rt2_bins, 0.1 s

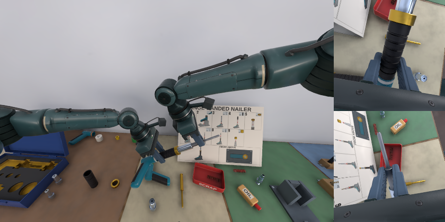R 414 -82 241, 1 -54 -84, -100 0 -1, 13. L 414 53 144, -1 -52 -85, -100 1 0, 29. Base. Camera 120 8 527, 86 8 -50, 9 -100 0

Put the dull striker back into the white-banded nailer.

0 128 129 127 128 128 128 255 128 128 128 128 128 128 254 128 128 128
